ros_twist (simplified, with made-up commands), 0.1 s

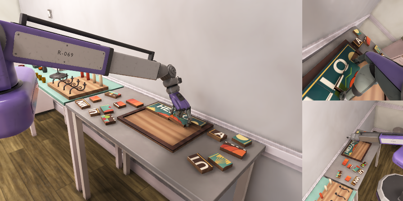R 731 168 762, -4 13 -99, 37 -92 -13, 93, tips 15 -7 122, 23 101 120, 7 100 123, -8 28 65, -17 31 57. Base. Camera 230 -632 1258, 36 84 -40, 92 -39 2

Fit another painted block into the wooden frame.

twist: {linear: {x: -0.002, y: 0.005, z: -0.001}, angular: {x: 0.00, y: 0.00, z: 0.00}}
gripper: {position: 0.093}
thumb: {thumb_x: 0.000, thumb_y: -0.012, thumb_z: 0.000}
index: {index_x: 0.000, index_y: 0.010, index_z: -0.010}
middle: {middle_x: 0.000, middle_y: 0.025, middle_z: 0.001}
ring: {ring_x: 0.000, ring_y: 0.000, ring_z: 0.000}
little: {little_x: 0.000, little_y: 0.000, little_z: 0.000}
cmd_vel: {linear: {x: 0.000, y: 0.000}, angular: {z: 0.00}}
